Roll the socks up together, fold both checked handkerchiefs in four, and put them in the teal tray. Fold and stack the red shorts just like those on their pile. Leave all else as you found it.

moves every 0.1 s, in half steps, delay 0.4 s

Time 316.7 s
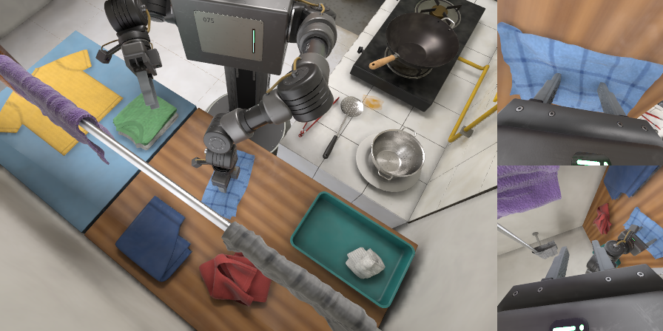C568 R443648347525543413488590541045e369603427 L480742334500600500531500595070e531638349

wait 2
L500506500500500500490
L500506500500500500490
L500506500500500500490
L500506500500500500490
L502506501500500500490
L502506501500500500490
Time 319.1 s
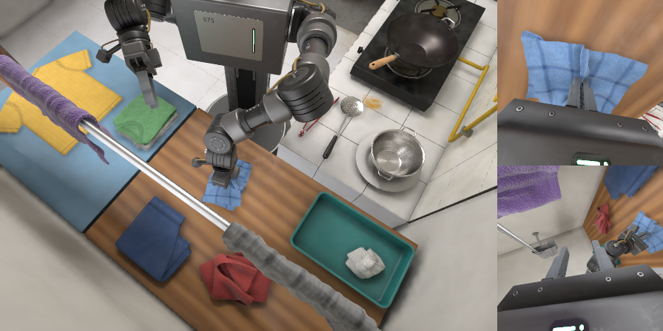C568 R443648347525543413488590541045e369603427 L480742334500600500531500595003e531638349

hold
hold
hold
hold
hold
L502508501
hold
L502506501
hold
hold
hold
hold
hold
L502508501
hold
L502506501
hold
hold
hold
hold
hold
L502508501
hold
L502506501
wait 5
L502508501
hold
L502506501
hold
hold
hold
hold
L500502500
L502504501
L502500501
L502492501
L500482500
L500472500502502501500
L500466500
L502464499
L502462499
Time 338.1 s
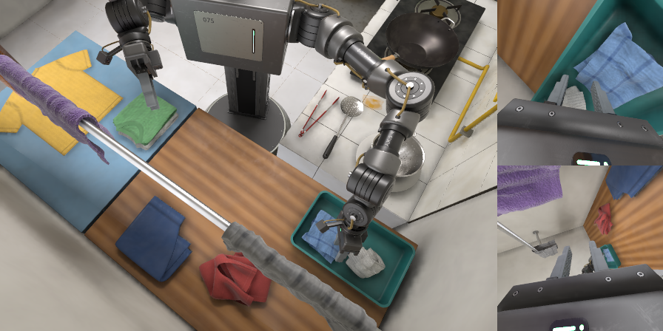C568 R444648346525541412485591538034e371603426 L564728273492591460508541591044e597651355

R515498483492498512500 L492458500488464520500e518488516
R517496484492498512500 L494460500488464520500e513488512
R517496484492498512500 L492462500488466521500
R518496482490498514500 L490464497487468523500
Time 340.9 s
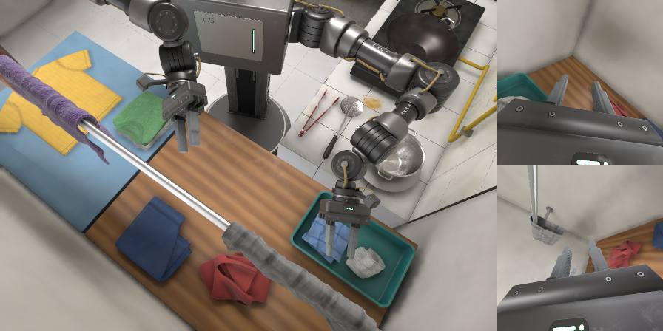C568 R468643316515513402428570498034e405602402 L553685265486531406403475506044e616660368

R520494472489498516500 L491472487485500539500
R520496472489498516500 L491472489485500539500
R520496472489498516500 L491472489485498539500
R521496471489496516500 L491472487485498539500
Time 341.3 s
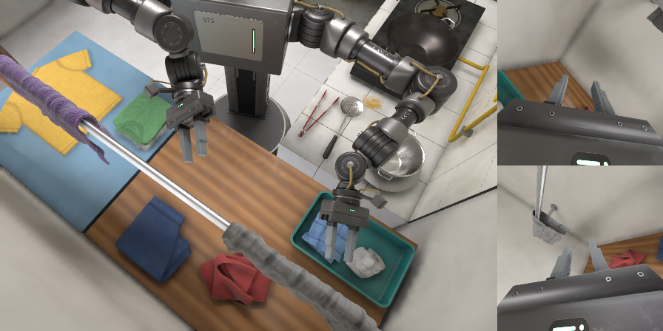C568 R472642310516508402421561492034e409603399 L551680263480516403413451510044e618665368

R519496470489498516500 L489472487485498539500
R518496472490498514500 L489474488483500539500
R520494472490498514500 L491474489485502539500
R518496472490496514500 L493472488485504539500e482518482
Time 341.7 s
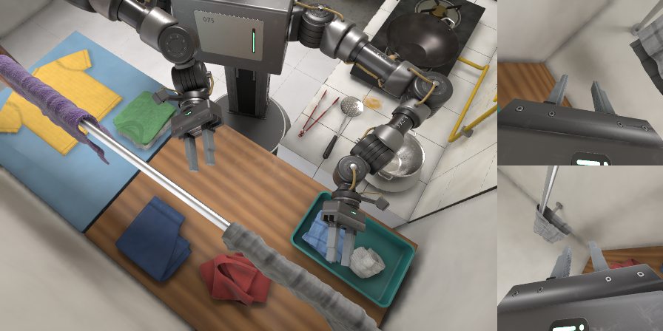C568 R476641304517503402415551487034e413605396 L549674260478501402429431515044e617670367

R518496474490496514500 L491472489487508538500
R513498475492498512500 L491474489488512536500
R513498477493498510500 L488474490488516536500
R514498479493498510500 L488476490488518536500
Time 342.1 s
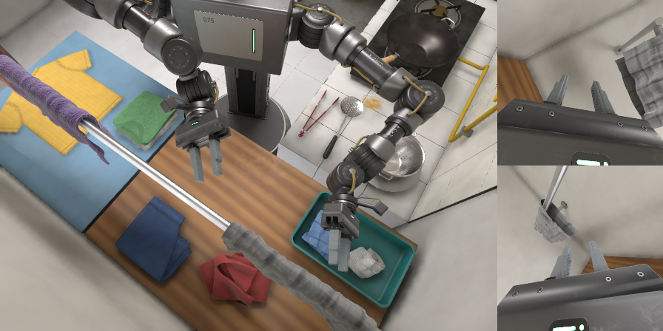C568 R480640299518499402411543483034e417607394 L547670258479488403447418522044e615674365

R512496479493498509500 L491476489488520536500
R510496478493498509500e523504498 L491476489488520534500
R510496478493498509500e523506498 L490476491488522534500
R510496478493498510500e517510492 L490474491490522535500
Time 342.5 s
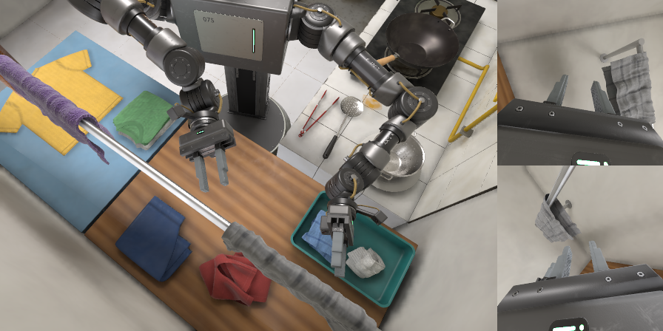C568 R483640293520495402408533479034e421608392 L545664256475473407475409533044e611678362

R512498479493500510500e510516486 L492474491490522535500
R510500478493500509500e506518485 L490474491488520534500
R510500478493498509500e506518485 L491478489488520534500
R511498476495498509500e504518487 L493476490490520535500
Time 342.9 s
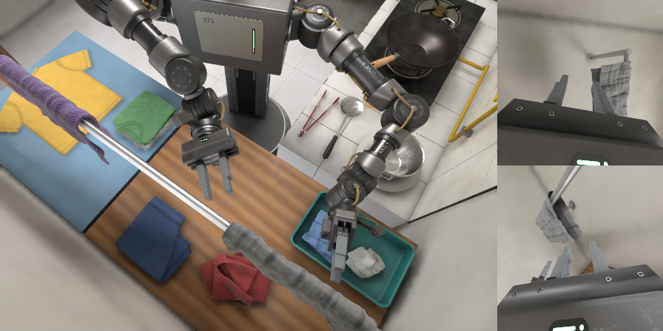C568 R485639289522492403407528477034e424609392 L544660254470461413498409541044e608681360

R510496478493498510500e506518487 L494476492490520535500
R512498480493498509500e506518487 L493476494488520534500
R509498482493498509500e504518487 L494478492489518530500
R509498484e501516488 L496482493492516527500
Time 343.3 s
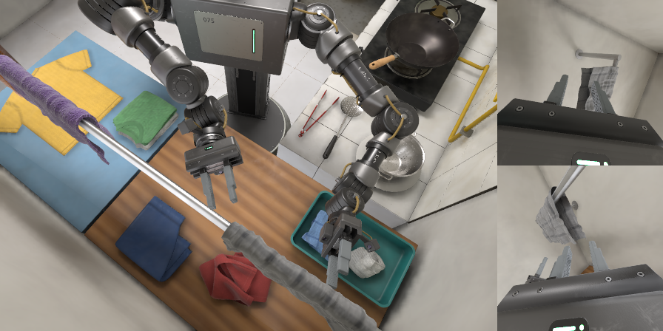C568 R487639284523489403405519475034e426613388 L542655251469447421529416546044e601687356

R506498487496500505500e497516489 L497486495495510519500
Re494512490 L496492499497506512500
R501498498 L500494500498502506500
L498498499499502502500
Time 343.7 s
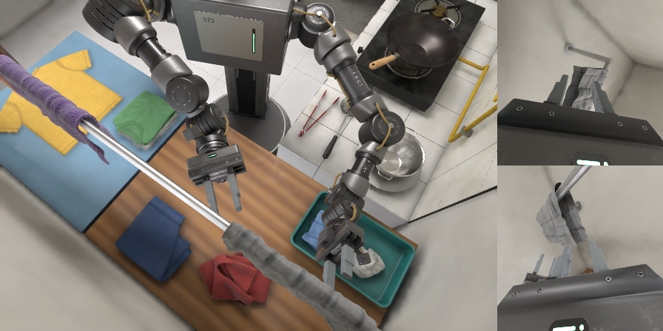C568 R489639280525487404404513474034e427617386 L541651250472436429551427546044e593691352

R500500500 L500498500
hold
hold
hold
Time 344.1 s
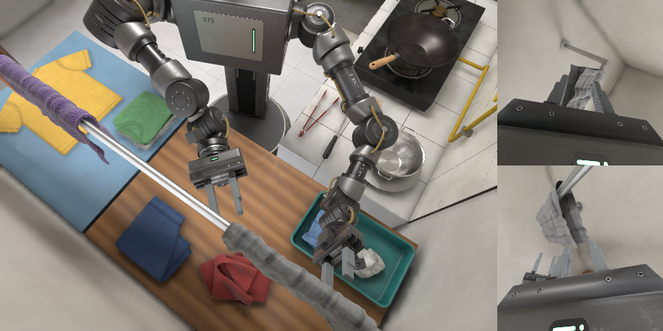C568 R490639279525486404404512474034e427618385 L541650249474433430556431545044e590692351

R500500500500498500500e489508495 L498498499
R501500498e486512492 L499496498
R502500492499496502500e486514492 L498490493
R505498489499492502500e490514491 L495482488
R509500484499488502500e489518488 L494476484
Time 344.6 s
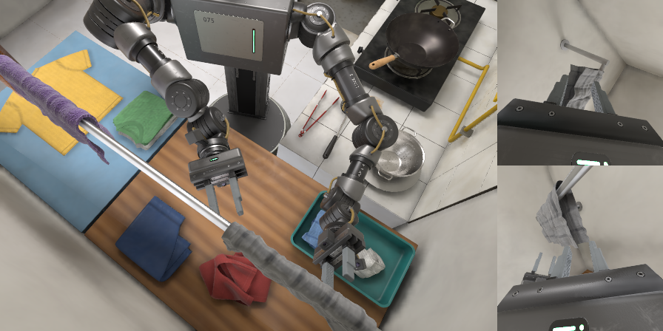C568 R490639279525486404404512474034e426619384 L541649249473433430556431545044e590692351

R509498482499486502500e491520487 L493472479499500502500
R512498480497488503500e494524486 L493470479
R512498479497488503500e498524487 L495468480
R516498482e501524488 L498468487
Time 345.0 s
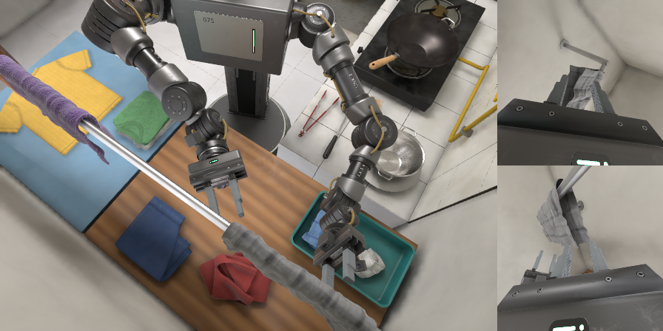C568 R491639278529487405405511470034e424622382 L540647248473433430556431545044e588691350

R518498482500494500500e508524488 L498470493
R519496485e512526487 L499470496
R517498484e513524489 L499474498
R515500485e515520490 L499476498
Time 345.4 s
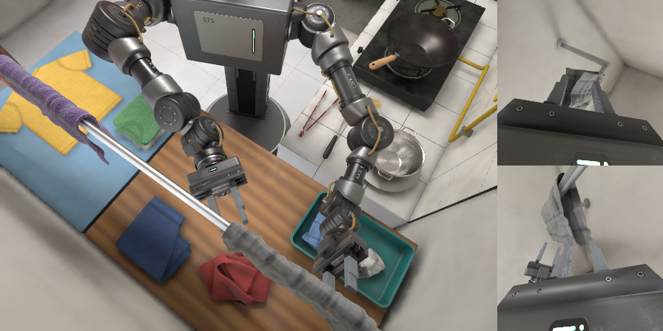C568 R493638273536486408408508462034e423627380 L539641244474433431557431545044e584688348

R512498489 L500480500
R508498494 L500488500
R505498497 L500494500
L500496500
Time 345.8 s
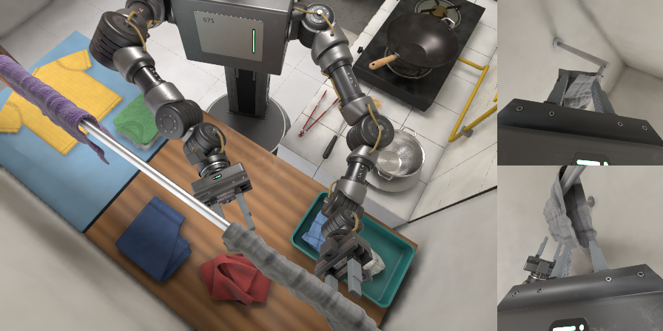C568 R497638270538486409409509460034e426631378 L539636243474433431557431545044e583685347

hold
hold
hold
hold
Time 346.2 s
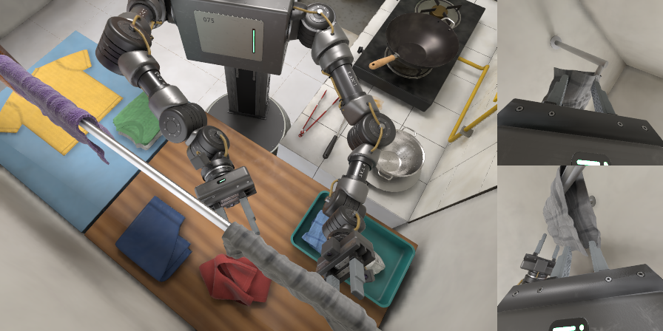C568 R498638269538486409409509460034e427632377 L539634243474433431557431545044e583684347

R500500500500500500466 L499500502500500500460
L499500502500500500460
L500500500500500500460
hold
hold
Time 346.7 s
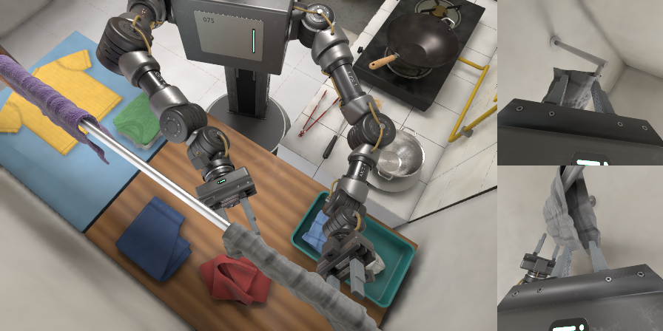C568 R498638269538486409409509460034e427632377 L539634243474433431557431545044e584684347

hold
hold
hold
hold
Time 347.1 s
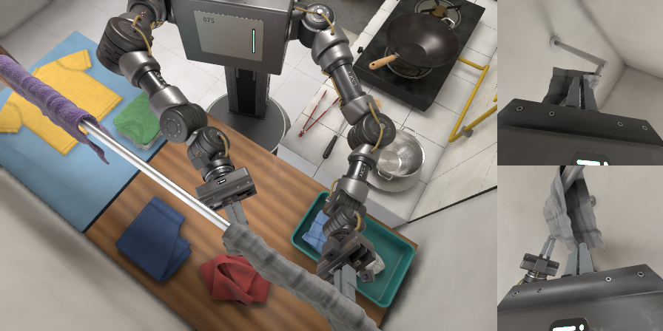C568 R498638268538486409409509460002e427632377 L539634243474433431557431545002e584684347

hold
hold
hold
hold
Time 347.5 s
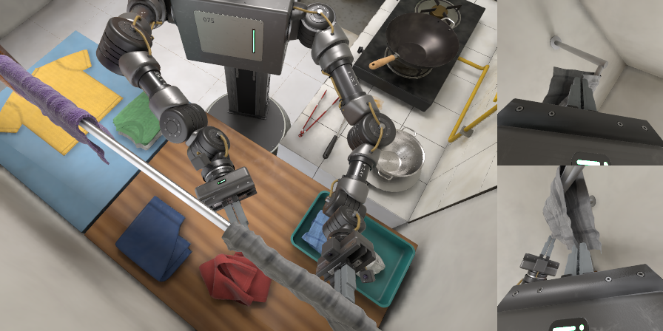C568 R498638268538486409409509461002e427632377 L539634243474433431557431545002e584684347

hold
hold
hold
hold
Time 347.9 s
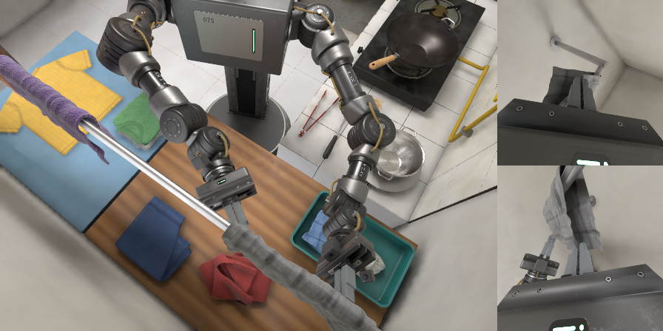C568 R498638268538486409409509461002e427632377 L539634243474433431557431545002e584684347

hold
hold
R499498502 L499498502
R501496504 L501498504501500498500
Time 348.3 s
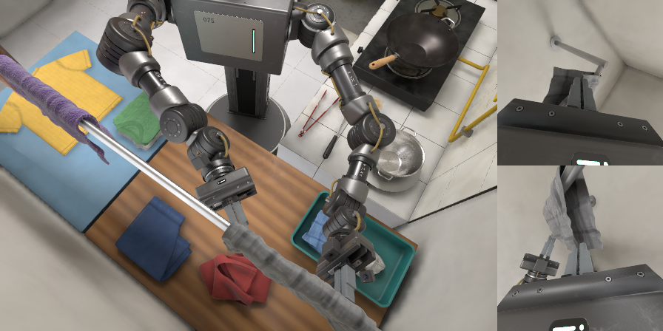C568 R498638268538486409409509461002e427632377 L539634243474433431557431545002e584684347

R504492509502500499500 L504494509503500497500
R508490515505502497500 L508490515508500494500
R514484523507502496500 L512486522511500491500
R517478530510504494500 L517482528516500488500
R519474535510504493500 L520480533519502485500
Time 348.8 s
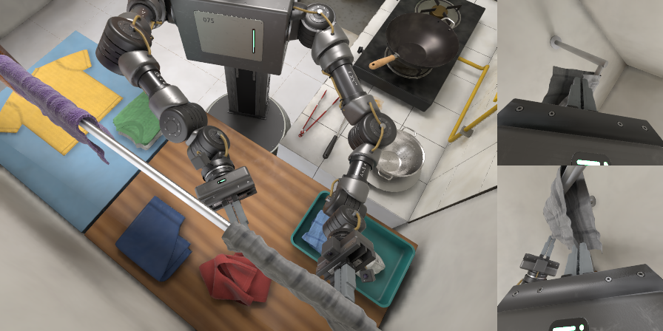C568 R498638269538486409409509461002e427632377 L539634243473434430556430544002e585683348

R521472537512504493500 L521476537519502483500e578448541
R522472540513504491500 L522478540519502483500
R522470540515504492500 L520476539521502483500
R522468540515504490500 L519474537521502483500
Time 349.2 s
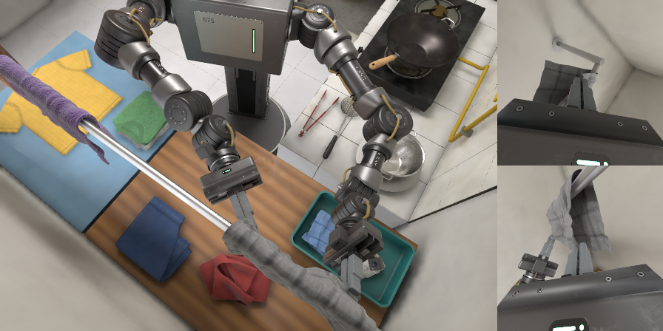C568 R502634274536490407408515463002e427627379 L542630248469443424551423537002e598677353

R519468537515504492500 L519472535519502485500
R511478526510502494500 L514480525513500489500
hold
hold
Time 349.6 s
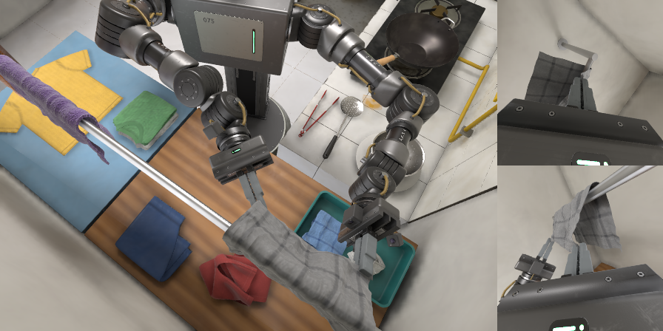C568 R505629281533496406408522467002e429624382 L546627254463455418543414527002e608670359

hold
hold
R501498502
hold
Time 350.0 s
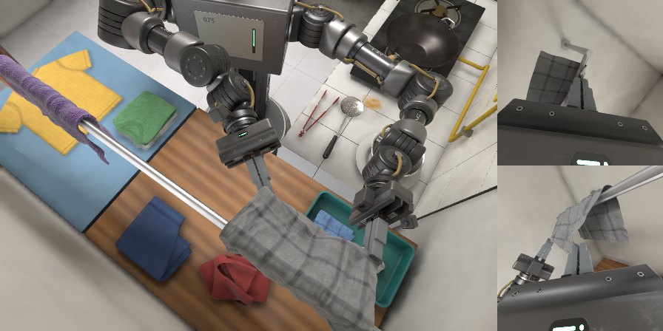C568 R508625285532501405409527469002e430620384 L548623259460464415538410520002e614665365

R502496501 L499498502
hold
hold
hold
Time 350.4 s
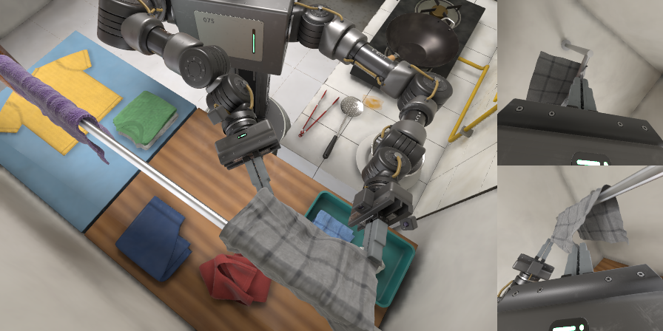C568 R508625285532501405409527469002e430620384 L548623258460464415538410521002e614665365

hold
hold
hold
Re494508492
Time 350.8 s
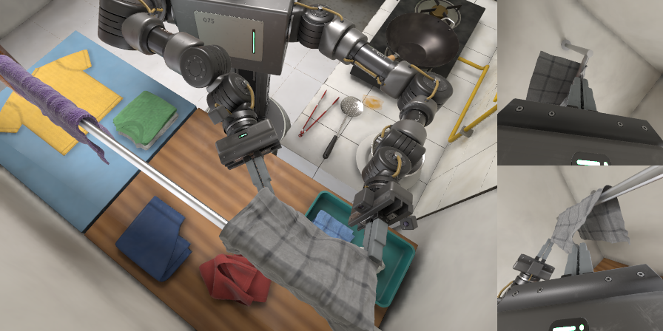C568 R508625285532501405409527469002e431620384 L548623259460464415538410521002e614665365

R499500502e489518487
R502496507503502497500e491520487 L501496504503502497500
R509484519508502494500 L508486517509502492500
R517470534513504491500 L516472532516502488500
R524462546515504490500 L519466543519502485500
R524460548515504490500 L521466543521502485500
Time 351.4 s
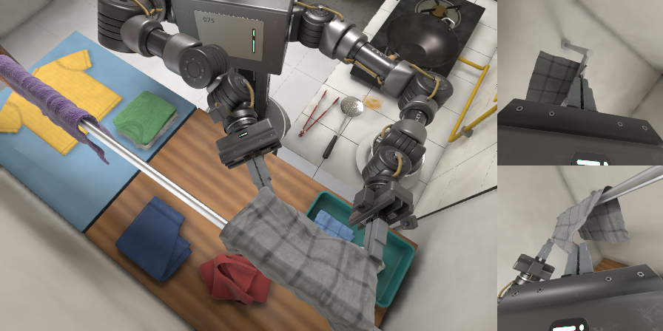C568 R508625285532501405409528470002e429623382 L548623259460465415537409520002e614664365

R521462543517504490500 L518470538521502483500
R518470540517504490500 L517472536521500483500
R518472545518506488500 L515476542519500483500
R519478549518506488500 L515480548519500485500
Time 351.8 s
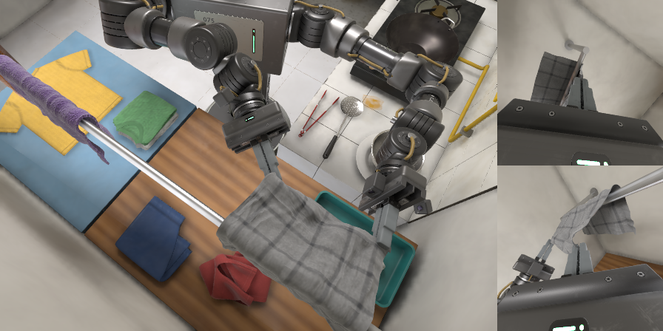C568 R512618293530508405410536474002e433619385 L551618266456478413529405509002e619657371

R516482552518506488500 L514486552519502485500
R514492554518504488500 L514492554521502485500
R509496555518504488500 L512498553521502485500e506462524
R507502556520504489500 L508502554519500485500
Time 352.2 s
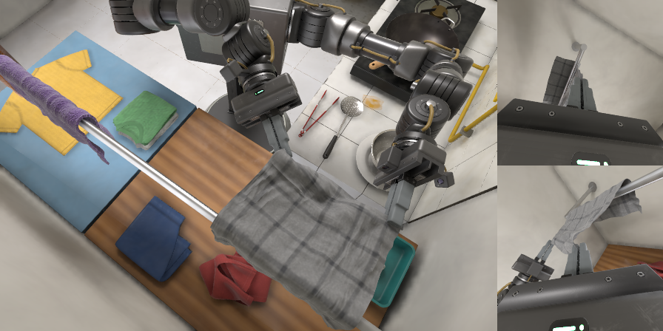C568 R516613301528517405413545482002e440614389 L555613273455494411519402497002e621650375

R504506553518506488500 L503506557519500485500
R501508540515504492500 L500510550516502488500
R500506521 L499508527510502493500
hold
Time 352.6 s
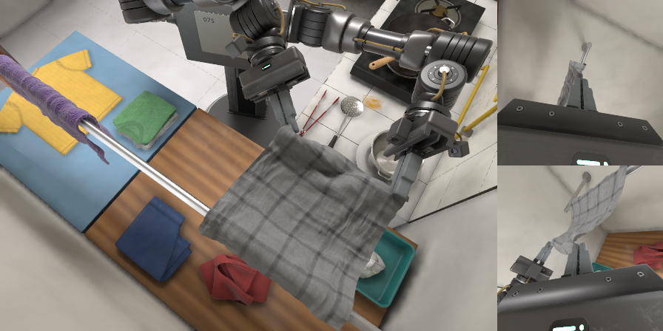C568 R518612312527526407416553490002e443611393 L557612284454510412509402484002e623643380

hold
hold
L499498502
hold
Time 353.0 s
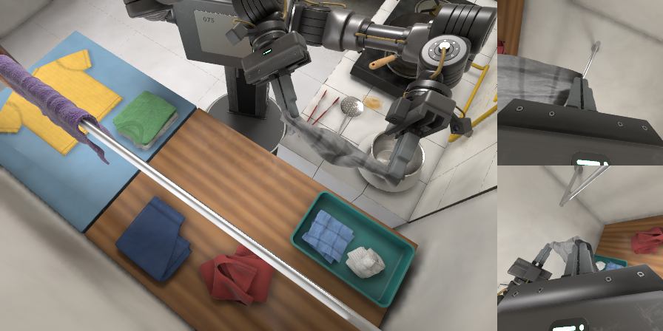C568 R519613317526531409418557495002e444610394 L557613291454519413503403477002e623641382

R498500499
R496500499 L498500499
R496500499
hold
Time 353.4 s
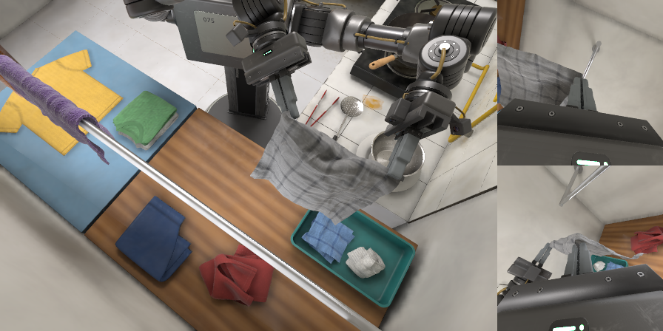C568 R519613317526531409418557495002e444610394 L557614290454519413503403477002e623640382

hold
hold
hold
hold
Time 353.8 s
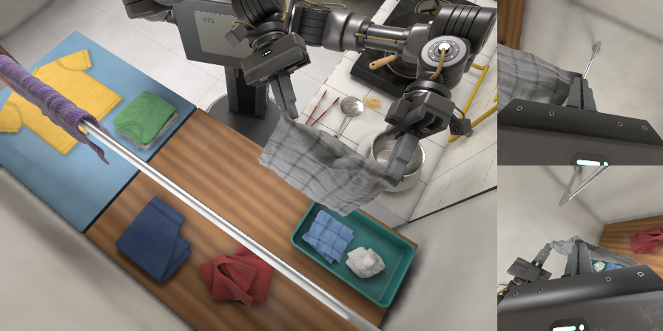C568 R518613317526531409418557495002e444610394 L557614290454519413503403477002e623640382

hold
hold
hold
hold
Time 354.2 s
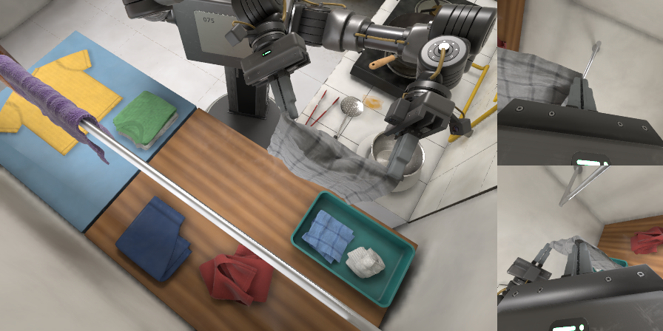C568 R518613317526531409418557495002e444610394 L557614290454519413503403477002e623640382

hold
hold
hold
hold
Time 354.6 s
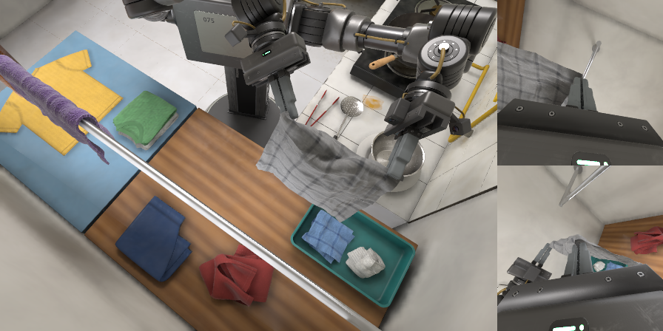C568 R518613317526531409418557495002e444610394 L557614290454519413503403477002e623640382

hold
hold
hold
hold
